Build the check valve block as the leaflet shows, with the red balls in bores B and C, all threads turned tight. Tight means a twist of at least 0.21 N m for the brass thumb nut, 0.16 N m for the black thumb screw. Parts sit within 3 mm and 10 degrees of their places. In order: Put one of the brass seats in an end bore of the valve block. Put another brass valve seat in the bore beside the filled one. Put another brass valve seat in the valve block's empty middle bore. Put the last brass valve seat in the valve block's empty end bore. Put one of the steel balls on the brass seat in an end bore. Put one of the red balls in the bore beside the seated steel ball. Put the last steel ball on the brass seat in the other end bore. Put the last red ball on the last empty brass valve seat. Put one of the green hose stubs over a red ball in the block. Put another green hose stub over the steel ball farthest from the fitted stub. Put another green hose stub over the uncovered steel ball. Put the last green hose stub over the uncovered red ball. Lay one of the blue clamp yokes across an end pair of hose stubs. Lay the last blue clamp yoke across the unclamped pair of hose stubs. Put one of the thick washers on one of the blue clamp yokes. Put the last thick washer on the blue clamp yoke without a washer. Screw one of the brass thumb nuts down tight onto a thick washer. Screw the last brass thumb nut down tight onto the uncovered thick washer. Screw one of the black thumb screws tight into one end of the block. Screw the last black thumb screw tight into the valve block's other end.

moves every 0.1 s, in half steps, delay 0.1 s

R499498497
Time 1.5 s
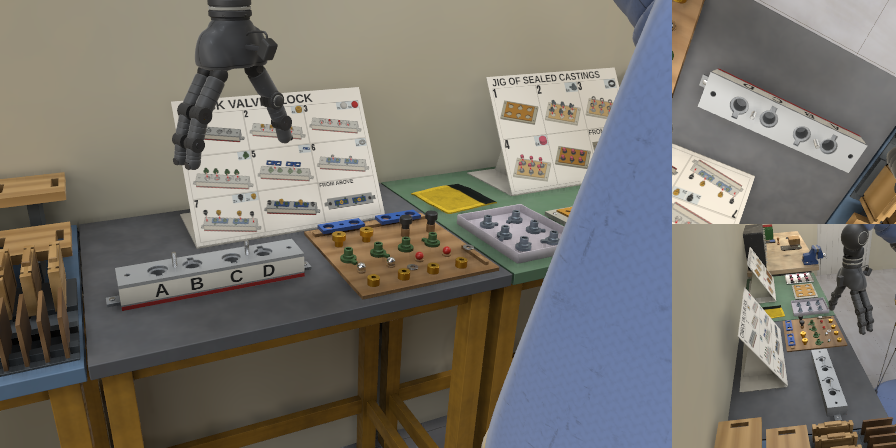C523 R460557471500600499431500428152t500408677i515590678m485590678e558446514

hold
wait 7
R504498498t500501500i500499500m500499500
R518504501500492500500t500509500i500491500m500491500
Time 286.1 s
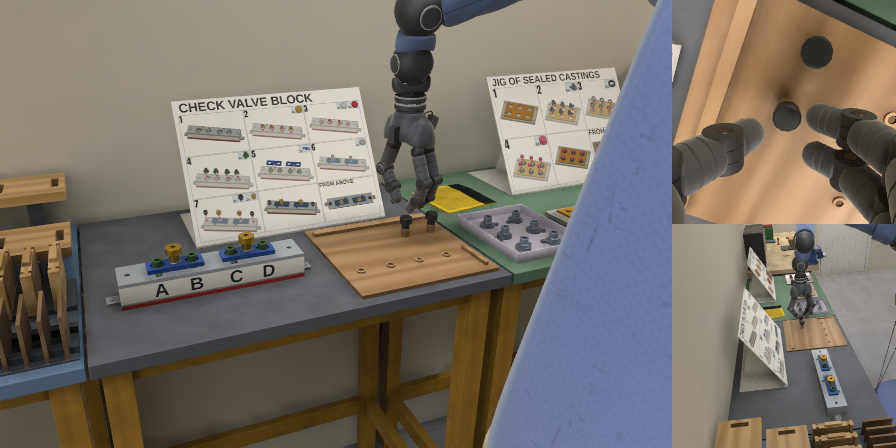C523 R531603534501600500568500427028t500474676i515525678m485525678e631478547

R499528497
R501534498
R501530498
R500522496
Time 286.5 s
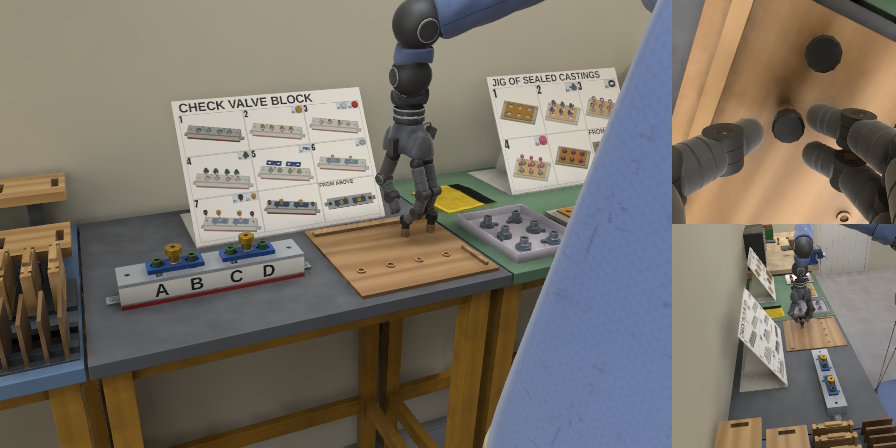C523 R531609534501600500569500427028t500474676i515525678m485525679e629481549

R500510496501498503500t500505500i500495500m500494500e502506501
Re507502500
Ri500495500m500494499
R499498497t500505500i500495500m500495499
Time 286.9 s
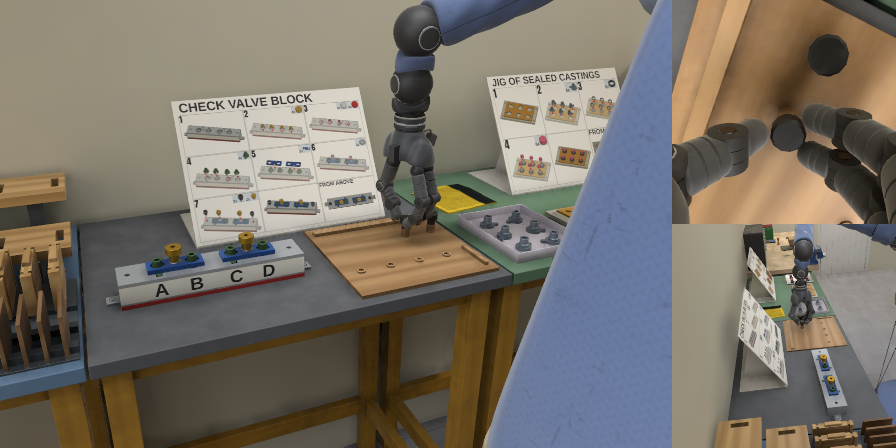C523 R531612534500600500569500428019t500478676i515521678m485520678e629482549

Rt500501500i500499500m500498500
Rt500503499i500497499m500497499
Rt500505498i500496498m500496498
hold
Rt500506498i500495498m500495499
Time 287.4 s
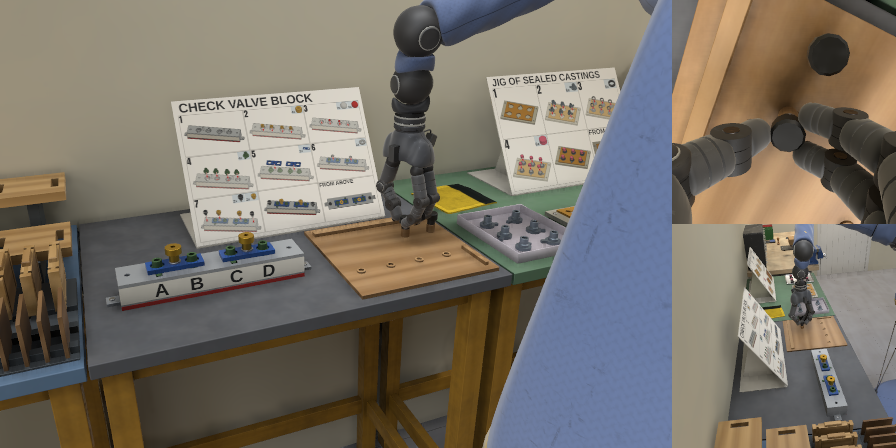C523 R531612534500600500569501428016t500480676i515519678m485518678e629483549

Rt500504499i500497499m500497500
hold
R502496497
hold
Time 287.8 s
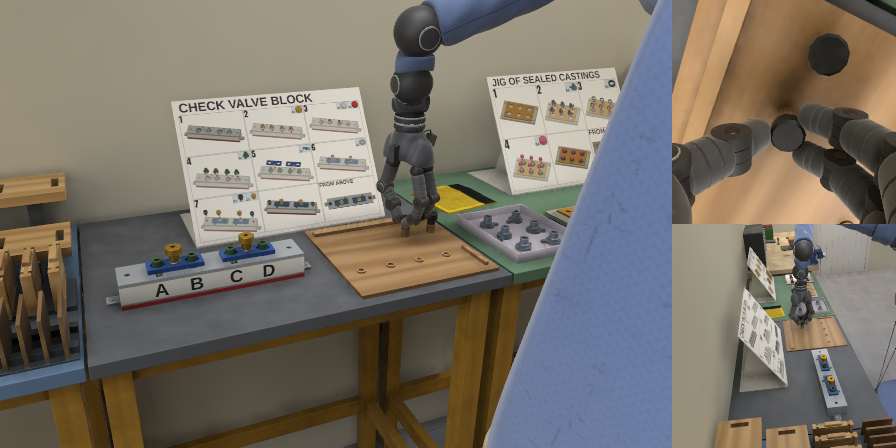C523 R531612534500600500569501428016t500480677i515519678m485517678e629483549

hold
hold
R499482497
R499464497500496500500
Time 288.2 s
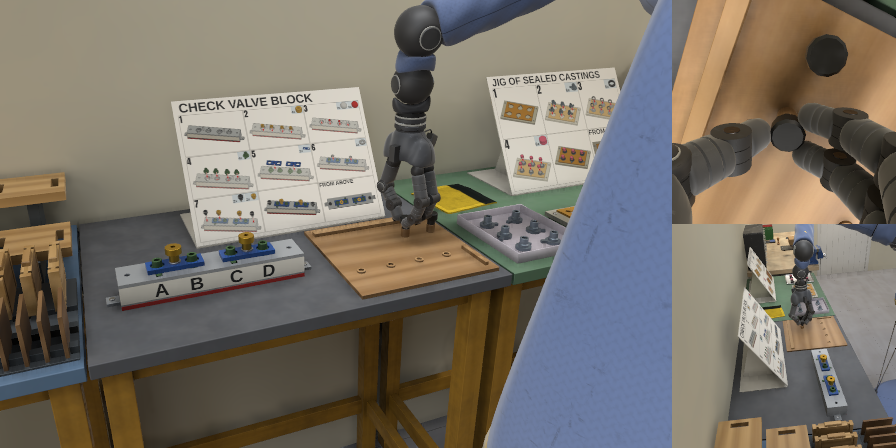C523 R531612534500600500569500428016t500480677i515519678m485517678e629483549

R497444494500480500500
R488432489501460498500
R465424477501450498500e471452483
R441424466499450497500t500505498i500496499m500496498e446444481
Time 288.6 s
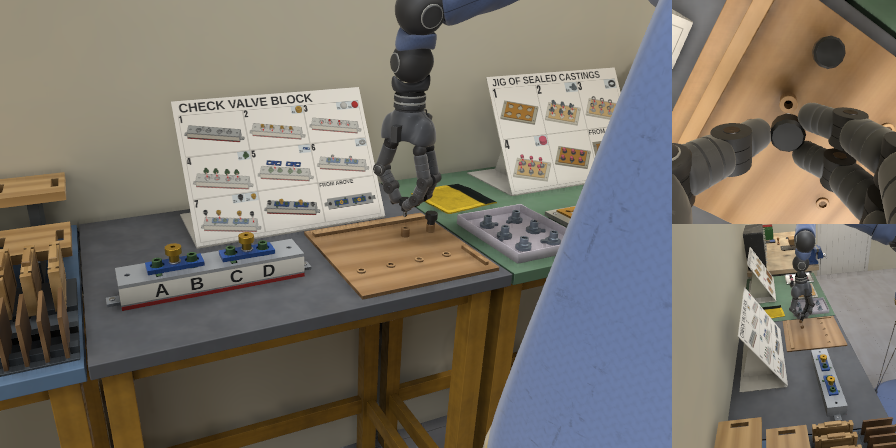C523 R530600532500600501582501443016t500480677i515519678m485518678e631478547

R419438456498450499500e423450481
R408460447500448500500t500506498e410462483
R405482445500448500500e401474484
R403492444500450500500e397482482
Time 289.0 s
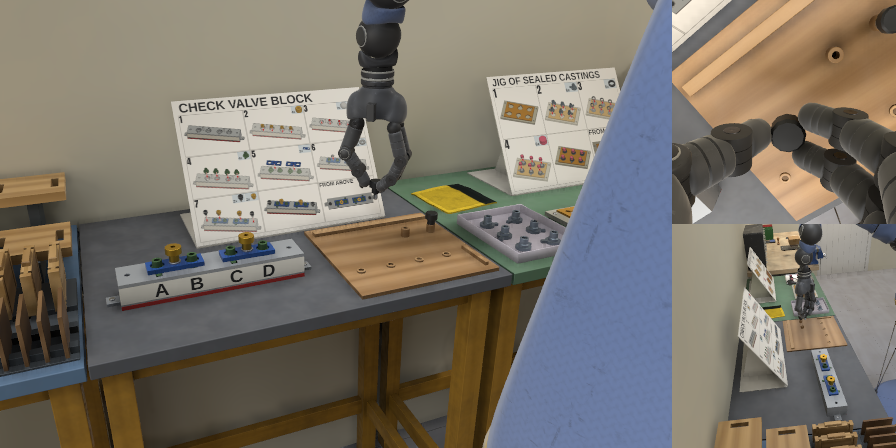C523 R512589523500600500597500477016t500480676i515519678m485517678e615466543

R403496444500450500500i500495499e396486480
R403496444500450500500e398488476
R401496443499450502500e400490473
R404498443499450502500
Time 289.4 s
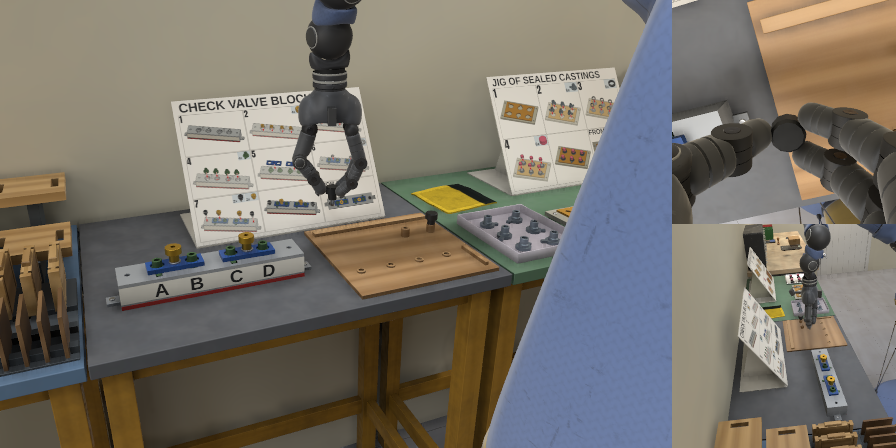C523 R489589511501600500598499519015t500480676i515519678m485517678e586461536

R401496443499448502500
R403496444501450503500
R403498444501450503500e404494454
R403498444500450500500
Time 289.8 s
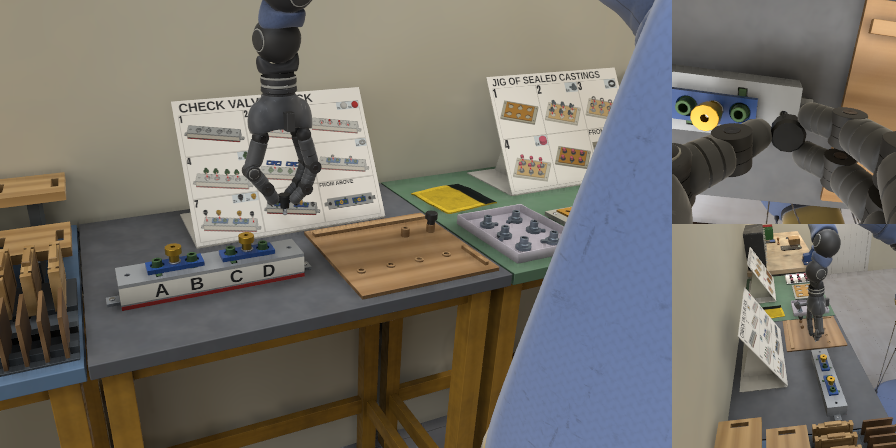C523 R471589501500600500587500550015t500480676i515519678m485517678e570460529

R401496443500450500500
R403498444499450502500
R405498445501450503500
R403498444501448503500e413500431
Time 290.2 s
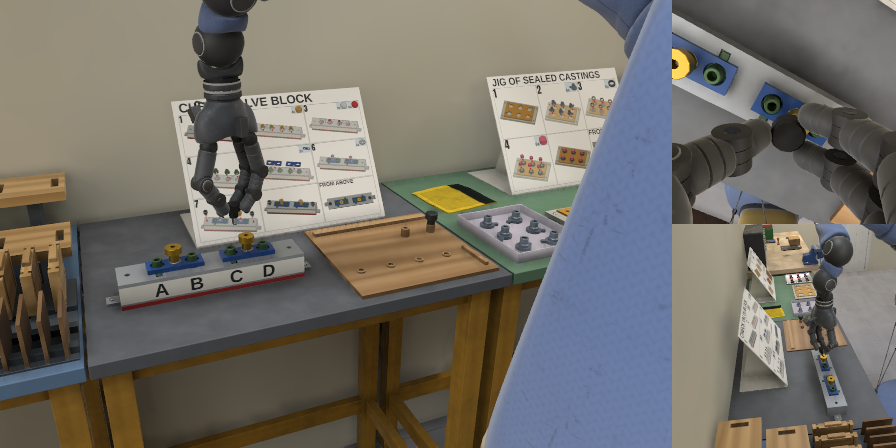C523 R447589488501600500559500581015t500480676i515519678m485517678e544458514

R403498444501450503500
R402500442499448502500
R403506444500450500500
R406516446502450501500
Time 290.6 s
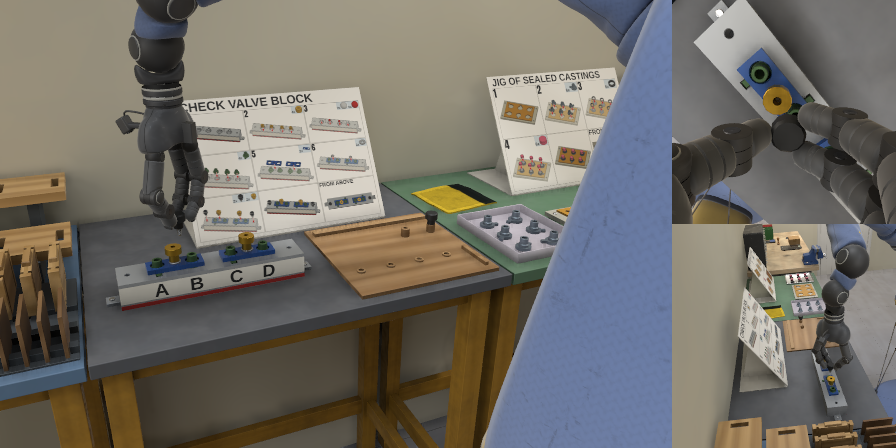C523 R429589478501600500529500596015t500480676i515519678m485517678e531458501

R420528454501450503500
R437536461501450503500
R462540478501450503500
R482538487501452503500
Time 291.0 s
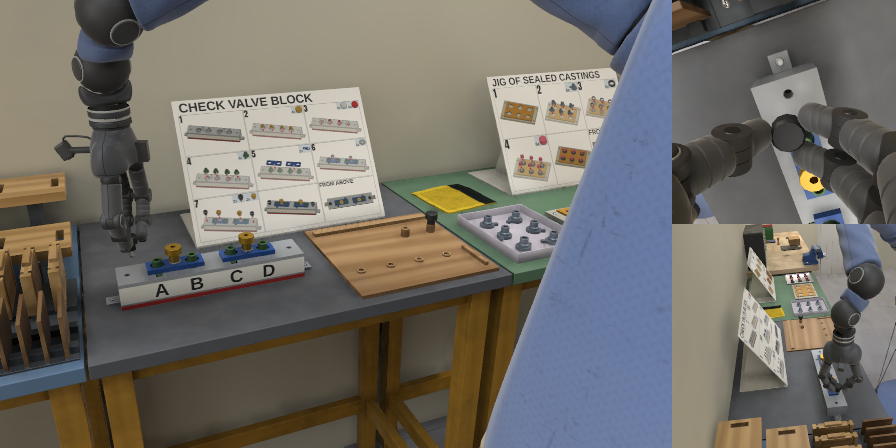C523 R412597469501600500487500599015t500480676i515519678m485517678e513463484

R497524498499470502500
R501510498
Rt500504498i500496498m500497499
R501500498t500503499
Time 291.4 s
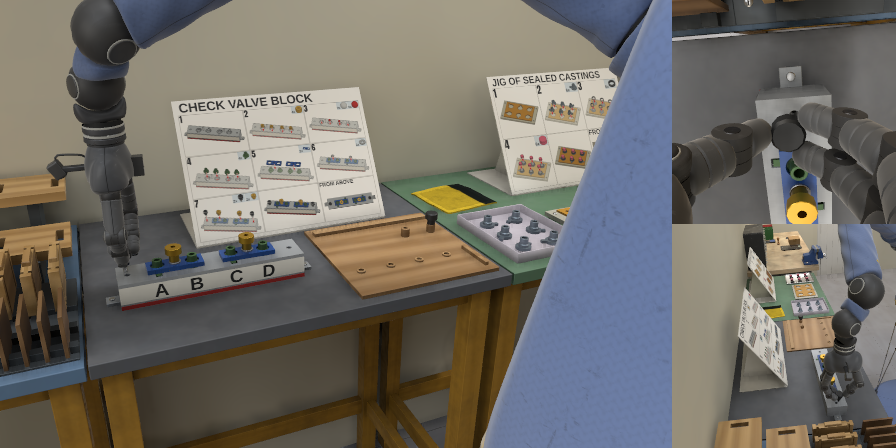C523 R411601469500600500474500597015t500480676i515519678m485517678e512465483

R501498498502500501500
Rt500504499i500497499
hold
hold
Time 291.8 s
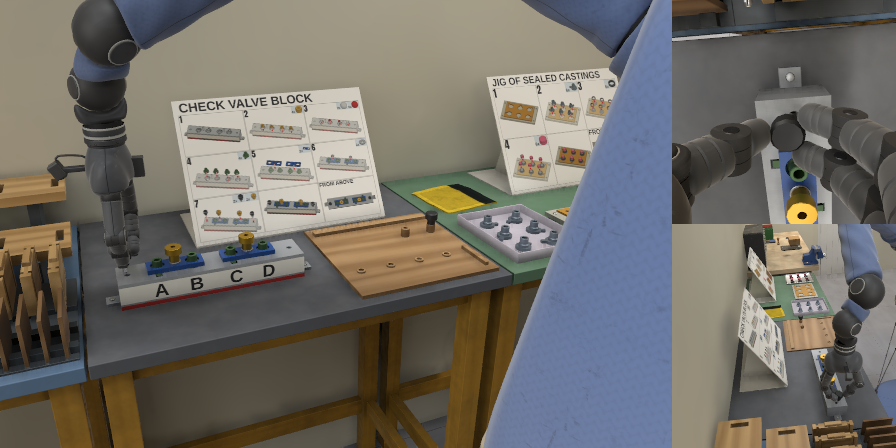C523 R411601469500600500474500597016t500480676i515519678m485517678e512465483

hold
R501498498
R503498499
hold
R501498498
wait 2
R500498500
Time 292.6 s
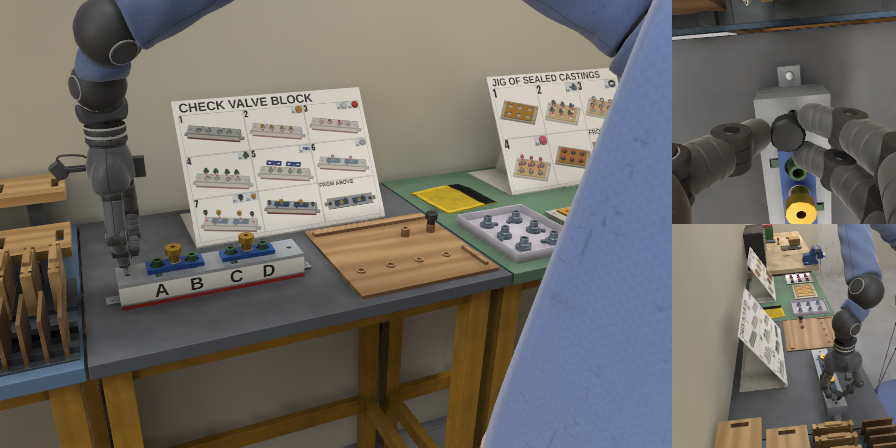C523 R411601469500600500474500597016t500480676i515519678m485517678e512465483

R498500503497500501500
R499504506
R500504504497500501500
R500504500
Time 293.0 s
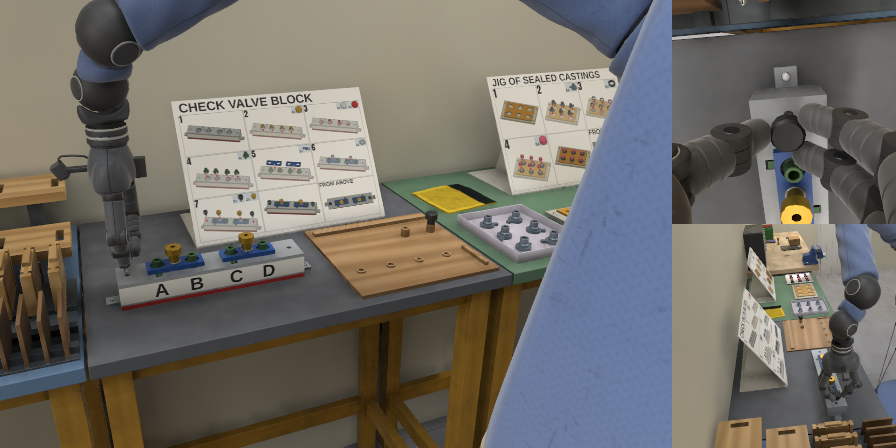C523 R411602470500600499474501597016t500480676i515519678m485517678e512465485

R499506497
R500508496
R500508496
R501510498
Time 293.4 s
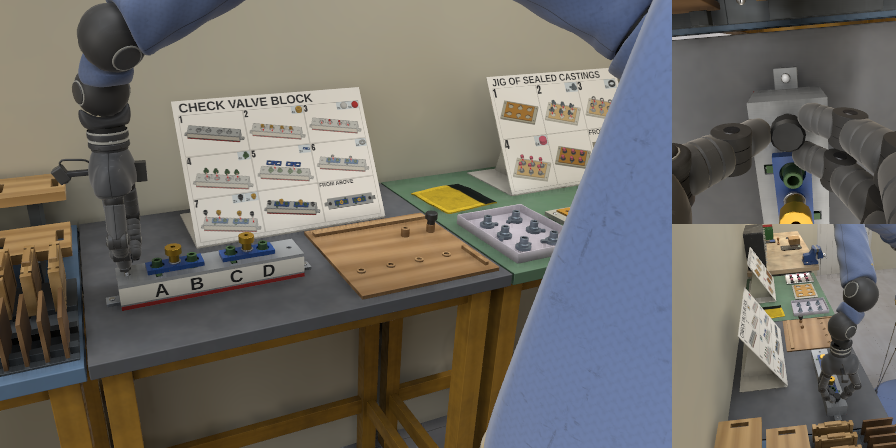C523 R411604470499600498474501597016t500480676i515519678m485517678e512467485

R501510498
R499506497
R501498498
Rt500505498i500496499
R499498497
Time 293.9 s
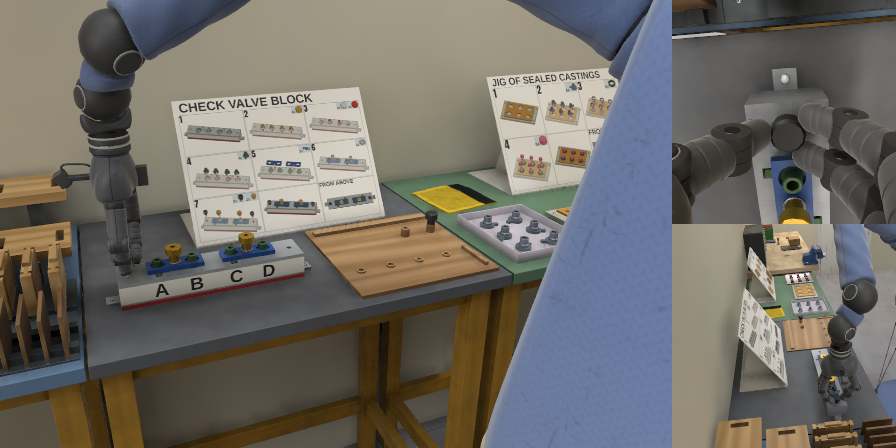C523 R411605471499600498474501597016t500480676i515519678m485517678e512468486

hold
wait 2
R500498496500508500500t500504499
R499498495500544500500t500506498i500495498m500496499
R498498496500582500500t500508497i500494498m500494498
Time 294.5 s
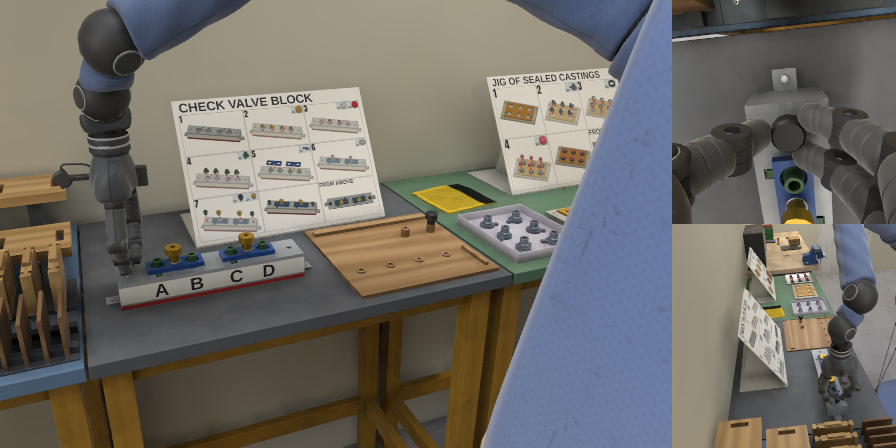C523 R411605470499600498479501598016t500480676i515519678m485518678e512468486

R498498496500602500500t500509497i500492498m500493498
R498498496500606500500t500510496i500491497m500492497
R498498496501606498500t500511496m500491497
R499498497501606498500i500491497
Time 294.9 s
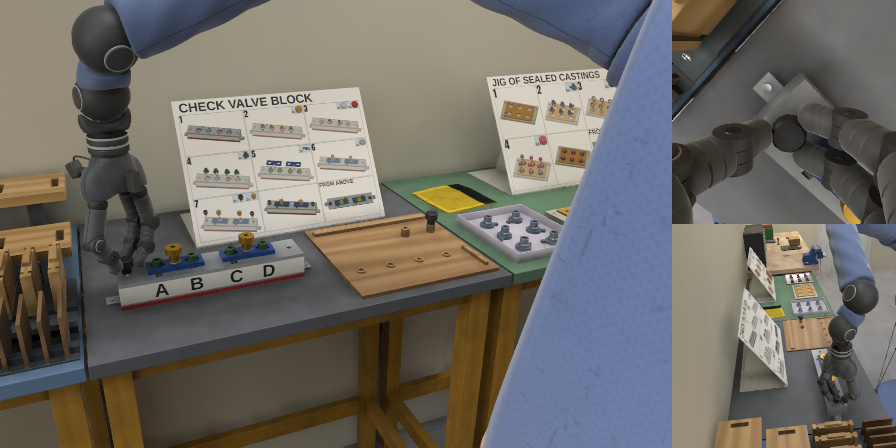C523 R410605470499600499558501582014t500481676i515519678m485518678e512478494

R499498497500606500500t500510496
R499498497500606500500
R501498498500606500500
R501498498500606500500e493540512
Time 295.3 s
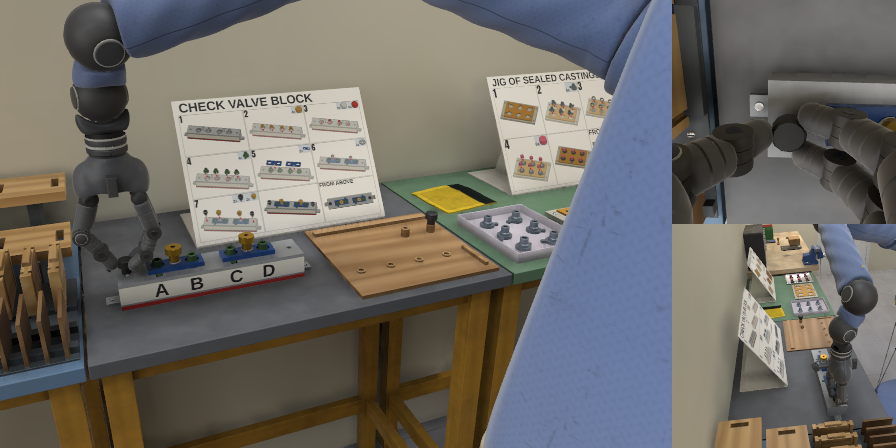C523 R410605471499600500596501527014t500481676i515519678m485517678e512485498

R501498498498606499500
R502498497498608499500
R504498498499604497500
R504500498501602498500
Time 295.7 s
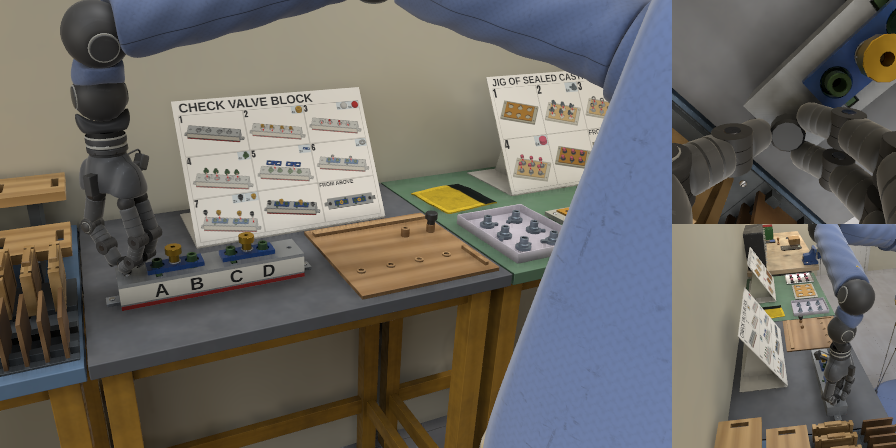C523 R410605471499600500587500451014t500480676i515518678m485516677e512493502

R505498496500600500500
R505498496500602500500e496534507
R505498496500602500500m500494498
R506498494500600500500
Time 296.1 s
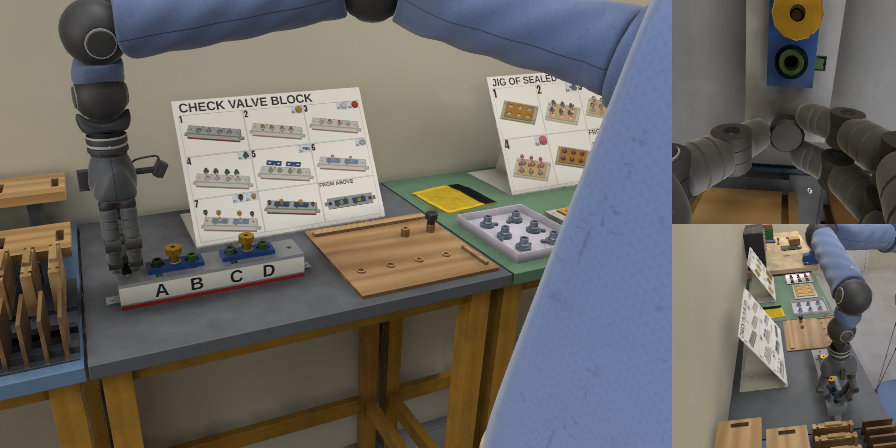C523 R410605472500600500531500405014t500480676i515517678m485516677e512500505

R506500494500598500500
R506498494498598499500e493528500
R504498493498596499500e493512496
R505500491500596500500e493510496
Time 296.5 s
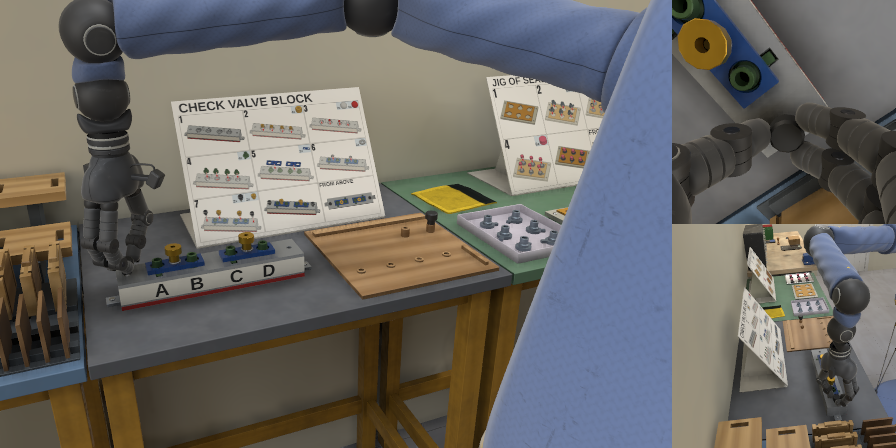C523 R410606472500600500461500408014t500480676i515517678m485516678e512506506

R505498491500596500500e495508497
R505498491500596500500e494504494
R503500490500596500500e494504494
R503498490500596500500e494504494
